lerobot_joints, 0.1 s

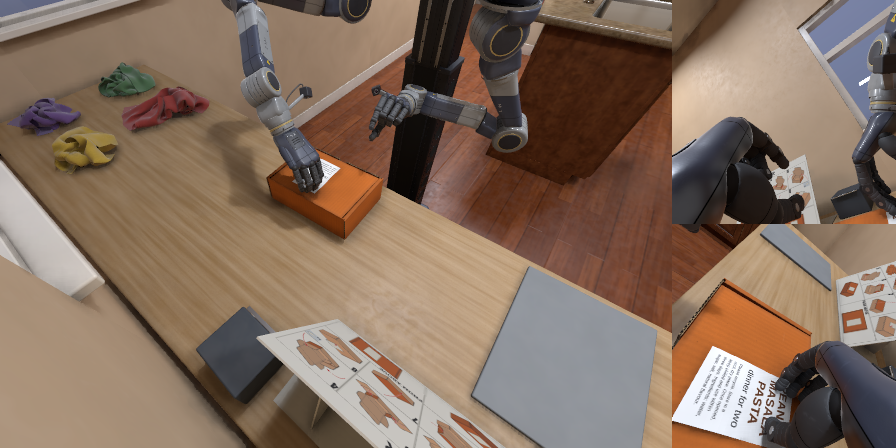R joints 26 101 -116 80 -43 39 127, 507 -22 94, 0 0 -100, 15 99 0, 30, tips 15 25 124, 21 70 125, 4 70 125, -13 71 122, -28 72 109. L joints -52 -23 -18 122 -110 -73 92, 351 65 188, 93 5 -37, -36 -15 -92, 18, tips 15 -23 124, 15 -70 126, 6 -43 74, -10 -40 66, -21 -39 59. Torso joints 599. Base. Camera 907 396 638, -47 -39 -79, -61 79 -2
{"right_j1.pos": 26.1, "right_j2.pos": 100.7, "right_j3.pos": -115.7, "right_j4.pos": 80.1, "right_j5.pos": -42.7, "right_j6.pos": 38.9, "right_j7.pos": 127.4, "right_grip.pos": 31, "right_thumb_x.pos": 15.1, "right_thumb_y.pos": 25.1, "right_thumb_z.pos": 124.1, "right_index_x.pos": 20.8, "right_index_y.pos": 69.6, "right_index_z.pos": 125.1, "right_middle_x.pos": 4.1, "right_middle_y.pos": 69.7, "right_middle_z.pos": 124.8, "right_ring_x.pos": -12.9, "right_ring_y.pos": 71.0, "right_ring_z.pos": 121.7, "right_little_x.pos": -27.6, "right_little_y.pos": 72.3, "right_little_z.pos": 109.4, "left_j1.pos": -51.9, "left_j2.pos": -23.5, "left_j3.pos": -17.8, "left_j4.pos": 121.6, "left_j5.pos": -110.4, "left_j6.pos": -73.2, "left_j7.pos": 91.9, "left_grip.pos": 19, "left_thumb_x.pos": 15.2, "left_thumb_y.pos": -23.5, "left_thumb_z.pos": 124.4, "left_index_x.pos": 15.0, "left_index_y.pos": -70.2, "left_index_z.pos": 125.6, "left_middle_x.pos": 6.5, "left_middle_y.pos": -43.5, "left_middle_z.pos": 74.1, "left_ring_x.pos": -10.1, "left_ring_y.pos": -39.9, "left_ring_z.pos": 66.1, "left_little_x.pos": -21.0, "left_little_y.pos": -39.4, "left_little_z.pos": 59.5, "t1.pos": 598.7, "forward.pos": 0.0, "left.pos": 0.0, "turn_left.pos": 0.0}

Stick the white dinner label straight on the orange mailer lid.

{"right_j1.pos": 26.1, "right_j2.pos": 100.3, "right_j3.pos": -116.0, "right_j4.pos": 80.0, "right_j5.pos": -42.8, "right_j6.pos": 38.9, "right_j7.pos": 127.2, "right_grip.pos": 38, "right_thumb_x.pos": 15.0, "right_thumb_y.pos": 20.9, "right_thumb_z.pos": 124.9, "right_index_x.pos": 21.3, "right_index_y.pos": 71.2, "right_index_z.pos": 125.7, "right_middle_x.pos": 4.0, "right_middle_y.pos": 71.4, "right_middle_z.pos": 125.0, "right_ring_x.pos": -13.0, "right_ring_y.pos": 71.0, "right_ring_z.pos": 121.7, "right_little_x.pos": -27.4, "right_little_y.pos": 72.9, "right_little_z.pos": 109.4, "left_j1.pos": -51.9, "left_j2.pos": -23.4, "left_j3.pos": -17.9, "left_j4.pos": 121.5, "left_j5.pos": -110.4, "left_j6.pos": -73.3, "left_j7.pos": 91.8, "left_grip.pos": 19, "left_thumb_x.pos": 15.1, "left_thumb_y.pos": -23.2, "left_thumb_z.pos": 124.3, "left_index_x.pos": 14.4, "left_index_y.pos": -69.7, "left_index_z.pos": 125.5, "left_middle_x.pos": 6.4, "left_middle_y.pos": -43.6, "left_middle_z.pos": 73.7, "left_ring_x.pos": -10.2, "left_ring_y.pos": -40.2, "left_ring_z.pos": 65.6, "left_little_x.pos": -21.3, "left_little_y.pos": -39.4, "left_little_z.pos": 58.8, "t1.pos": 598.4, "forward.pos": 0.0, "left.pos": 0.0, "turn_left.pos": 0.0}
